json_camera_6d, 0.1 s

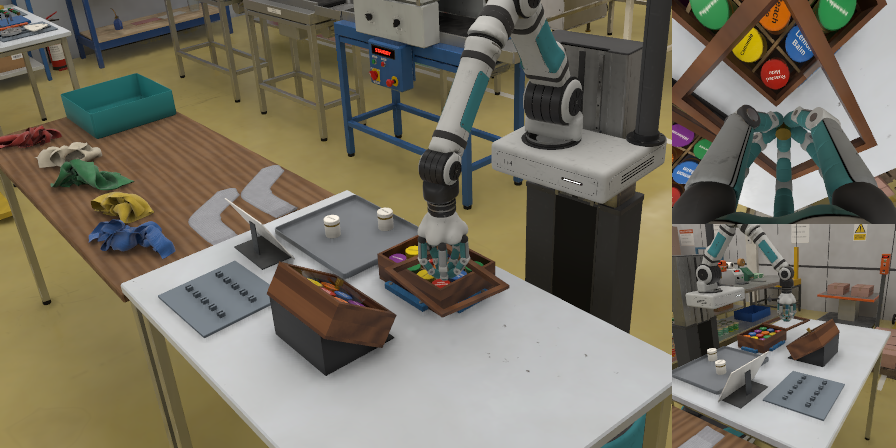R 238 103 1689, 11 87 48, 45 39 -81, 12, tips 0 -15 145, 13 -4 145, 8 11 145, -8 11 145, -14 -4 146. Base. Camera 1044, -10 -87 -48
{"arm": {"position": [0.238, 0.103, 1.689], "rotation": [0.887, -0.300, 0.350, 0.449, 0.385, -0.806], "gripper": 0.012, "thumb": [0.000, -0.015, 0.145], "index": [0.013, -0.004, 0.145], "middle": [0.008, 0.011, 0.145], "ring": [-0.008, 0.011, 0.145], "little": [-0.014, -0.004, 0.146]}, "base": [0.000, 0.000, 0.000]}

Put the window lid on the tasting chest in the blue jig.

{"arm": {"position": [0.237, 0.080, 1.731], "rotation": [0.861, -0.320, 0.395, 0.498, 0.376, -0.781], "gripper": 0.000, "thumb": [0.000, -0.006, 0.140], "index": [-0.001, 0.001, 0.136], "middle": [-0.001, -0.001, 0.136], "ring": [0.000, 0.000, 0.137], "little": [0.003, 0.000, 0.136]}, "base": [0.000, 0.000, 0.000]}
